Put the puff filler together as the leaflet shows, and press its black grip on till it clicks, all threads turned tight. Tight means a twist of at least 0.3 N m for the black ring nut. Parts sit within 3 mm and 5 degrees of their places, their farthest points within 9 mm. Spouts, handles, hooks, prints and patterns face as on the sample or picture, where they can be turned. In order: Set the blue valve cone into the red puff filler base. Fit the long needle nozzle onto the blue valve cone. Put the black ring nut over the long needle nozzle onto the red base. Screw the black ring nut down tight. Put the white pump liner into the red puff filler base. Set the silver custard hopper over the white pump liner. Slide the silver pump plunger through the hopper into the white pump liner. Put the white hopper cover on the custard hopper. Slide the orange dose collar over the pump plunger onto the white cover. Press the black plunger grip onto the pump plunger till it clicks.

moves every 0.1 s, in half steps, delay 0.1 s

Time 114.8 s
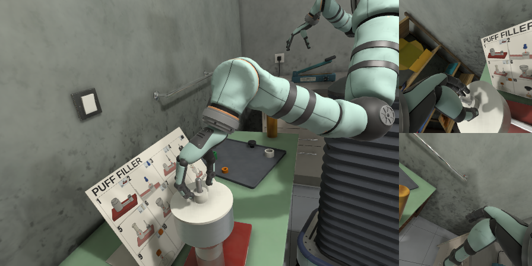C522 R622525538500600500427500568080t513490603i518589604m503590605e699511556 L494563335498600502583501556035t512484604i518436606m503436605e582549355

L483490577500518498500
L484504599500524500500i500499500
L493514608500528500500
L503520606500532500500t501502500i500498500m500499500e511516519
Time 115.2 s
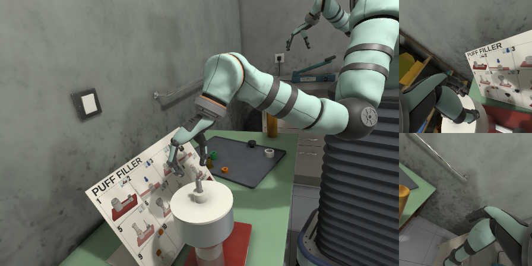C522 R622525538500600500427500568080t513490603i518589604m503590605e699511556 L490562353498600502590501543040t512487604i518434606m503434605e578551360

L514526603500536500500
L520530599500538500500m500499500
L524532598502538500500
L528534594502538500500
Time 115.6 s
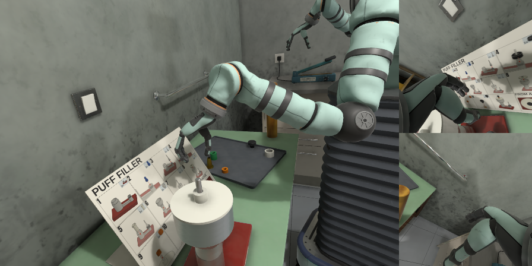C522 R622525538500600500427500568080t513490603i518589604m503590605e699511556 L492569376499600501599501517043t513488604i518433606m503433605e581554364

L530536588500540500500
L533538586500540500500
L537540584500538500500
L539542585500538500500
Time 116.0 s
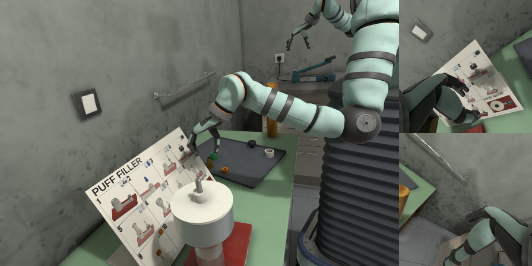C522 R622525539500600500427500568080t513490603i518589604m503590605e699511556 L498577395499600501599501488043t513489604i518433606m503433605e586557366

L539544585502538498500
L539548585502538498500
L537552584500538500500
L535558584500536500500
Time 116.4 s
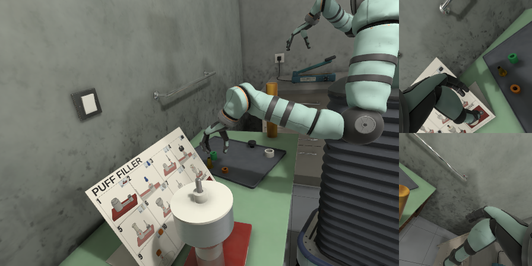C522 R622525539500600500427500568080t513490603i518589604m503590605e699511556 L507588414500600500592500460043t513489604i518433606m503433605e590559369

L531562580502532500500
L525564574502528500500
L516564557500522500500
L508558539500516500500
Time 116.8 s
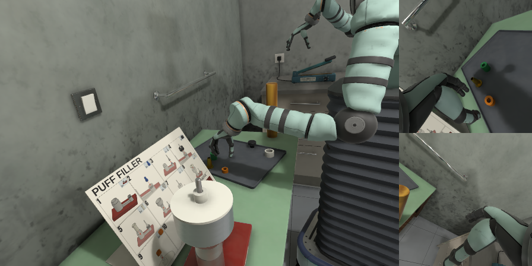C522 R622525539500600500427500568080t513490603i518589604m503590605e699511556 L512602432500600500580500440043t513489604i518433606m503433605e590561374

L503542520500510500500
L502524506
L500510500502502500500
hold
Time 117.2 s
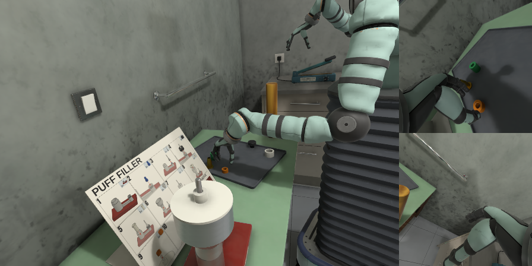C522 R622525539500600500427500568080t513490603i518589604m503590605e699511556 L513611436500600500576500435043t513489604i518433606m503433605e588561377

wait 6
L500498498
hold
hold
L500510500t500497500i500503500m500503500
L500522498i500502500m500501500
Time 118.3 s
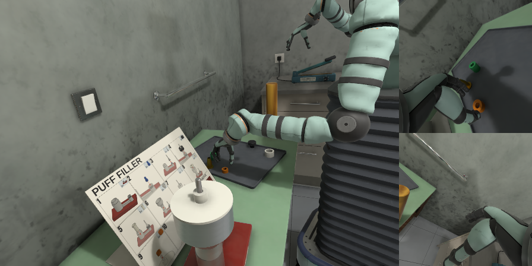C522 R622525539500600500427500568080t513490603i518589604m503590605e699511556 L512611436500600500576500435043t513489604i518433606m503433605e588561376

L502530498t500492499i500505499m500502499
L502530498t500496500i500504500m500504500
L500524498t500492500i500509500m500509500
L500516498t500491500i500511500m500511500
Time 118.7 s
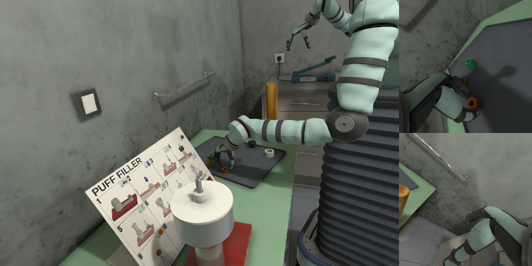C522 R622525539500600500427500568080t513490603i518589604m503590605e699511556 L512618436500600500576500435034t513483604i518437605m503436605e588561378

Lt500499500i500501500m500499500
L502500500t500495499i500503499m500501500
Lt500491498i500505498m500501499
Lm500504499
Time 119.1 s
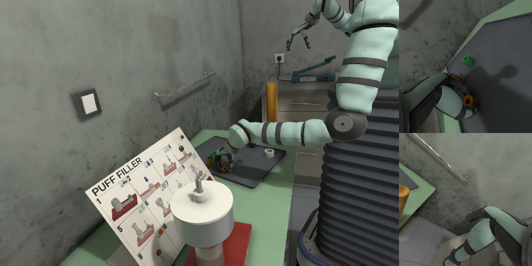C522 R622525539500600500427500568080t513490603i518589604m503590605e699511556 L512620436500600500576500435024t513478604i518443605m503441605e587562378

Lt500494499
hold
Li499505499
Lt501494498
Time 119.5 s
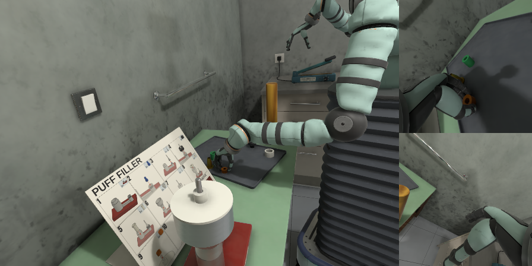C522 R622525539500600500427500568080t513490603i518589604m503590605e699511556 L512620436500600500576500435019t513475604i518445605m503443605e587562378

Lt501493498m500503499
hold
L500494498i500505499
L500478498t500492499i500506499
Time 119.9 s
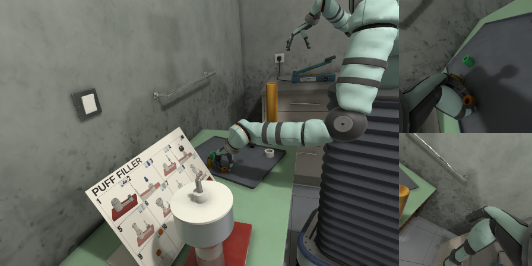C522 R622525539500600500427500568080t513490603i518589604m503590605e699511556 L512620436500600500576500435018t513475604i518445605m503443605e587562378

L500458494
L499446480t501491498m500503500e507498482
L495440460t501490497i499507498m500504499
L490436437
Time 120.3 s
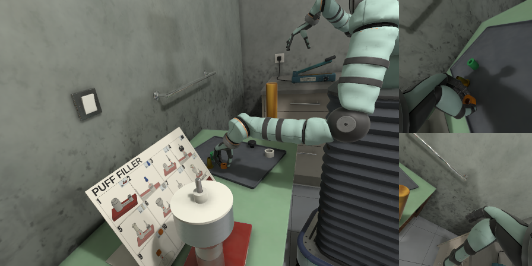C522 R622525539500600500427500568080t513490603i518589604m503590605e699511556 L512613434500600500576500435018t513475604i518446605m503443605e588561376

L485436419m501505499
L484438411
L484440411
L482440411
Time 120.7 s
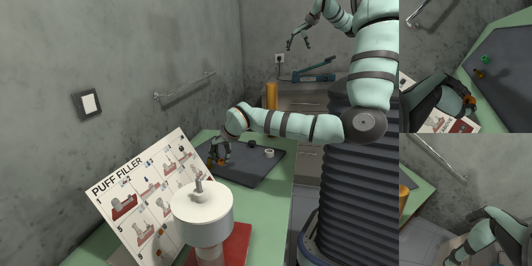C522 R622525539500600500427500568080t513490603i518589604m503590605e699511556 L509599418500600500576500435018t513475604i517446605m503444605e588556362

L480442411e494462443
L480444411
L480442411
L480442409
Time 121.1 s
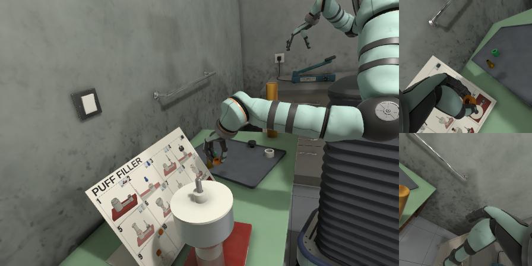C522 R622525539500600500427500568080t513490603i518589604m503590605e699511556 L505587398500600500576500435018t513475604i517446605m504444605e586548349

L482442409
L482442411e498460462
L482442411e498462468
L484442411e498460470
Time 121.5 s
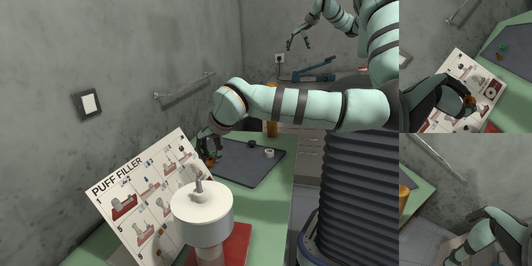C522 R622525538500600500427500568080t513490603i518589604m503590605e699511556 L500575378500600501576500435018t513475604i517446605m504444605e585537339

L486442409
L488442409
L488444409
L490448409
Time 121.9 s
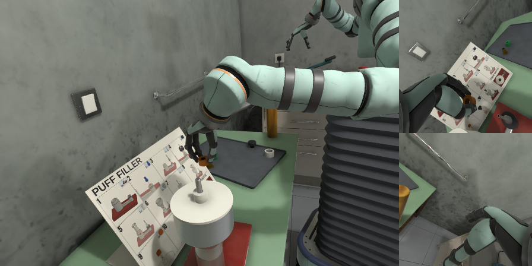C522 R622525538500600500427500568080t513490603i518589604m503590605e699511556 L497563358500600501576500435018t513475604i517446605m504444605e584528333

L492452411
L495462424
L498474438
L499490458
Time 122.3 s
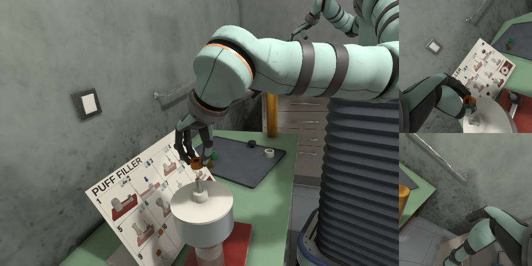C522 R622525538500600500427500568080t513490603i518589604m503590605e699511556 L495553339500600501576501435018t513475604i517446605m504444605e582520329

L499502478
L503504492
hold
hold
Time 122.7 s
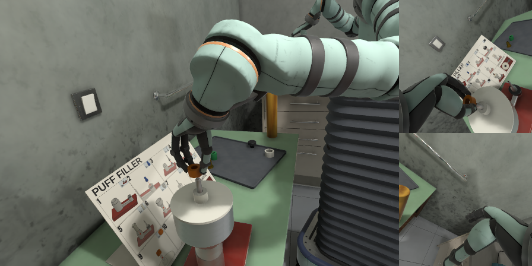C522 R622525538500600500427500568080t513490603i518589604m503590605e699511556 L494553333500600501576500435018t513475604i517446605m504444605e580519329

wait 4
L502496502
Lt499490497i500507498
hold
hold
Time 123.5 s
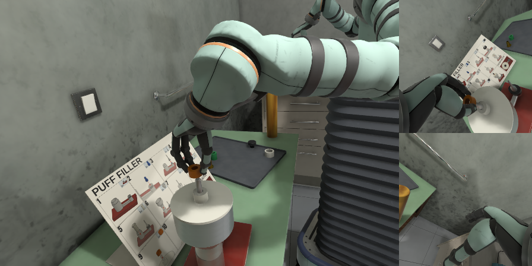C522 R622525538500600500427500568080t513490603i518589604m503590605e699511556 L494553333500600500576500435018t513475604i517446605m504444605e581519329

L504498500
L506500500502500502500
L506504502
L504506502
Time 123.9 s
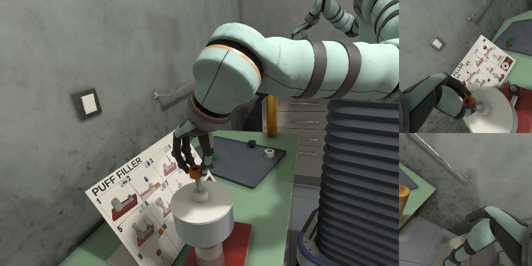C522 R622525538500600500427500568080t513490603i518589604m503590605e699511556 L495554333499600501576501435018t512475604i518446605m504444605e581519329

L504506500
L504506500
L502506500
L502506500t502490497
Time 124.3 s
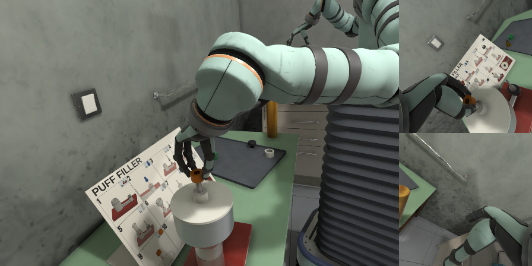C522 R622525538500600500427500568080t513490603i518589604m503590605e699511556 L495556334499600501576501435018t512475604i518446605m504444605e582521330

L502506500
L502506500
L502506502
L502506502
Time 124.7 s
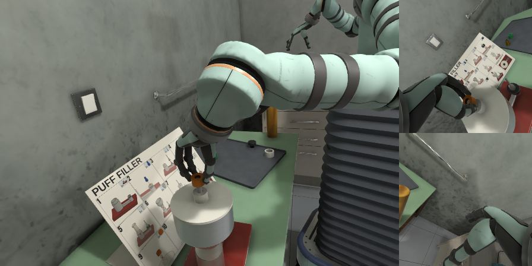C522 R622525538500600500427500568080t513490603i518589604m503590605e699511556 L495559333499600501576501435018t513475604i518446605m504444605e581522330

L502506500
L504506500
L504506500
L502506500
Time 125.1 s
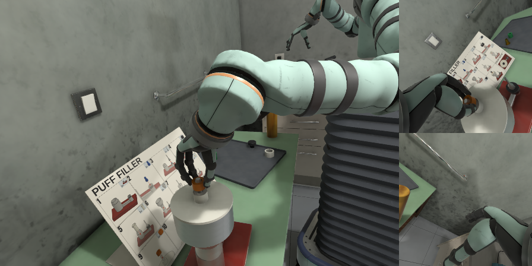C522 R622525538500600500427500568080t513490603i518589604m503590605e699511556 L495561334499600501576501435018t513475604i518446605m504444605e582523331

L502506502
L502506502
L502502500
hold
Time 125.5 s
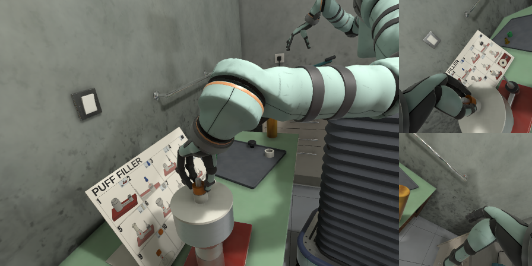C522 R622525538500600500427500568080t513490603i518589604m503590605e699511556 L495563334499600501576501435018t513475604i518446605m504444605e581524331

L502498500
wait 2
Lt500495499i500503499m500502499
L502496500t500500501i500501500m500501500
Lt500501500i500499500m500499500
Lt500501500i500498500m500498500
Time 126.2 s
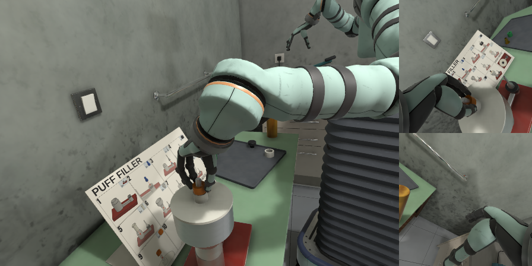C522 R622525538500600500427500568080t513490603i518589604m503590605e699511556 L495563334499600501576501435020t513477605i518446605m504444605e581524331

Lt500502499i500497500m500497500
L502494500t500503500i500497500m500497500
L502482500t500508500i500492500m500493500
L504472504
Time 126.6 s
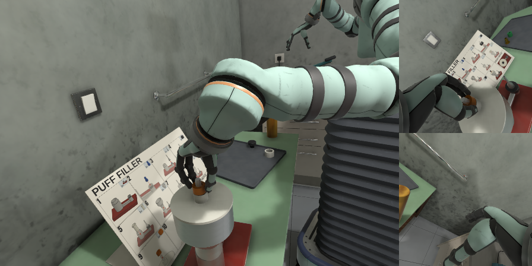C522 R622525538500600500427500568080t513490603i518589604m503590605e699511556 L495562334499600501576501435025t513479604i518442605m504440605e581524331

L513478521500502500500t500506500i500494500
L521490541500506500500e518512497
L532504564500512500500e526522502
L539516585500516500500e528526504
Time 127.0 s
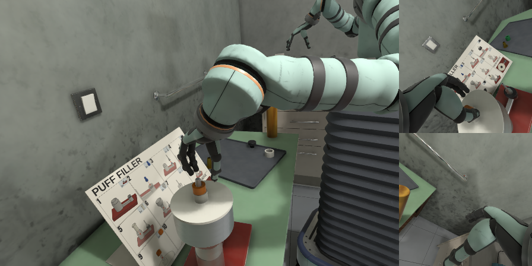C522 R622525538500600500427500568080t513490603i518589604m503590605e699511556 L498560340499600501574501432038t513486604i518436605m504435605e584524330

L540522593502520500500e524528508
L538526595502522498500t500503500i500497500m500498500e517530511
L536528596502524498500t500508500i500492500m500492500
L534530598502526500500t500509500i500491500m500492500
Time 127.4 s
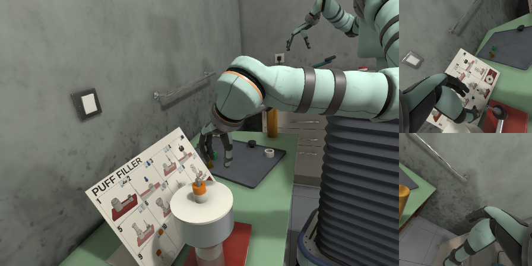C522 R622525538500600500427500568080t513490603i518589604m503590605e699511556 L506565360500600501563501422040t513487604i518434605m504434605e589530332

L534530596500528500500
L534530596500530500500m500497500
L532528596502530500500e488528527
L532528596502530500500e484528531
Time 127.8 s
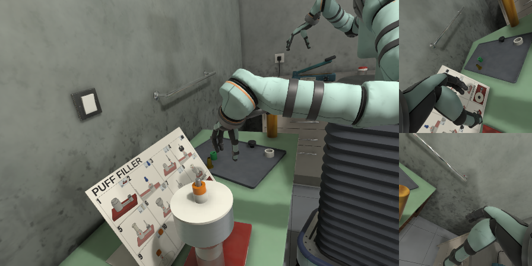C522 R622525538500600500427500568080t513490603i518589604m503590605e699511556 L512573381500600500545500411056t513495604i518426605m503427605e589535335

L532528598500532500500e480528533
L532526598500532500500e476526537
L530526596502532498500e473526540
L530526596502532498500e471526544
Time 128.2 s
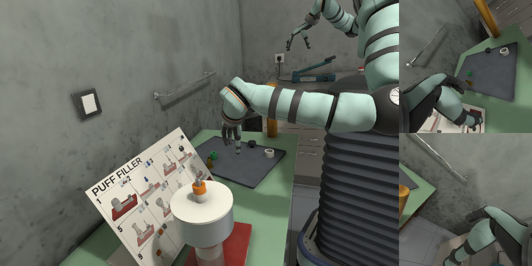C522 R622525538500600500427500568080t513490603i518589604m503590605e699511556 L519579403500600500523500403056t513495604i518426605m503426605e585541343

L532526596500532500500e471526546
L534524596500530500500e473526550
L534522594502530500500e474524556
L534522594502530500500e474524560
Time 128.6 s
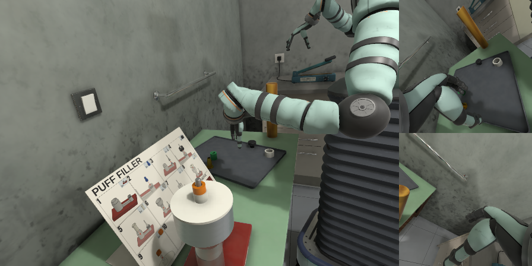C522 R622525539500600500427500568080t513490603i518589604m503590605e699511556 L526586424501600500499500400056t513495604i518426605m503426605e579547353

L536522594500528500500e476524565
L536524594500528500500
L538522595502526502500
L540524593502524502500
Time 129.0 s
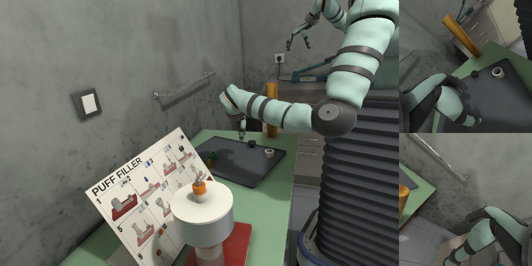C522 R622525539500600500427500568080t513490603i518589604m503590605e699511556 L533592445501600500477500403056t513495604i518426605m503426605e573552367

L540524591500522500500e493518578
L542524591500520500500e499518580
L545528587502518500500e503514576
L543528581502514500500e508512571
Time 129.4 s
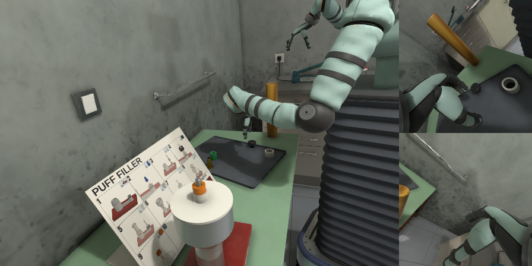C522 R622525539500600500427500568080t513490603i518589604m503590605e699511556 L542598466500600500461500408056t513495604i518426605m503426605e571556384

L538528569
L531528552
L518522529
L509514513
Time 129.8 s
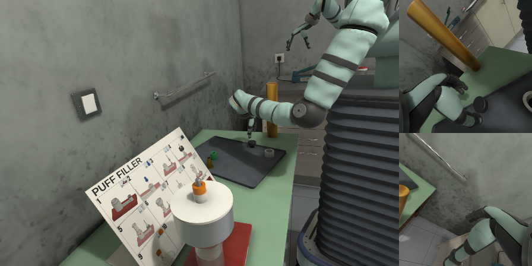C522 R622525539500600500427500568080t513490603i518589604m503590605e700511556 L549605480500600500457500410056t513495604i518426605m503426605e573558397

L504506502
L502500498500500500500
hold
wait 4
L498498496
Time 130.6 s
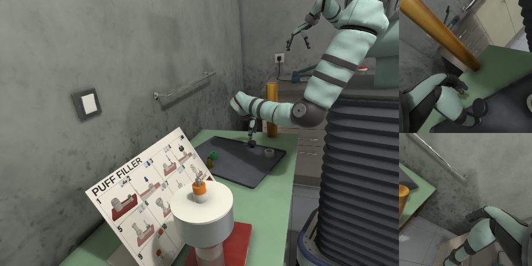C522 R622525539500600500427500568080t513490603i518589604m503590605e700511556 L550607481500600500457500410056t513495604i518426605m503426605e574558399

hold
L500498498
hold
hold
L500510498t500496500i500503500m500503500
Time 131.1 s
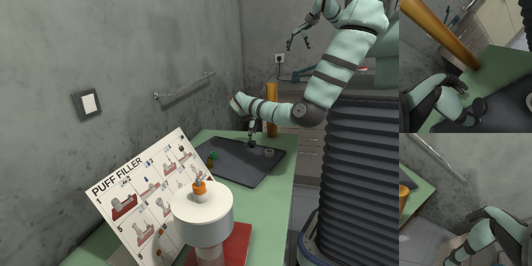C522 R622525539500600500427500568080t513490603i518589604m503590605e700511556 L549607481500600500457500410056t513495604i518426605m503426605e574558399

L500522498t500494500m500502500
L502530498t501481498i499512499m500506499
L502530498t500496500i500504500m500504500
L500524498t500494500i500508500m500509500
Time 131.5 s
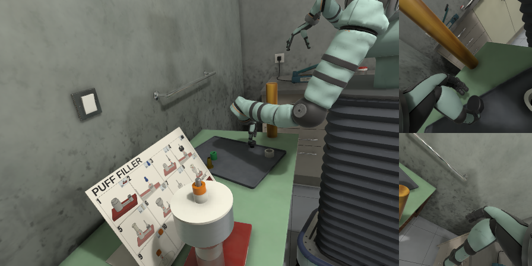C522 R622525539500600500427500568080t513490603i518589604m503590605e700511556 L550613481500600500457500410040t513485604i518433605m504430605e575559400

L500516498t499494501i500509501m500512501
L500506498t500490500i500512500m500512500
Lt500498500i500502500m500501500
Lt501483495i500510497m500504497
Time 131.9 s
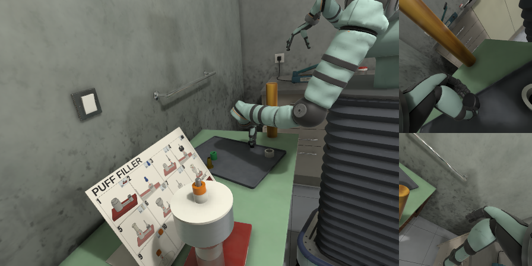C522 R622525539500600500427500568080t513490603i518589604m503590605e700511556 L549616481500600500457500410030t513482605i518440606m503439606e575559401

Lt503468487i499519493m500509495
Lt505461482i499525490m500513495
Lt505464482
L502498498t505462482i499527489m501516495
hold
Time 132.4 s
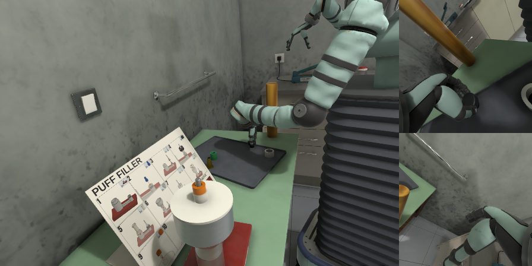C522 R622525539500600500427500568080t513490603i518589604m503590605e700511556 L549616480500600500457500410026t513479604i518441605m502439605e575559401

hold
Lt503464483i502525490m502514495
L500496498t501470488i503521493m502511496
L500480498t501468486i502522492
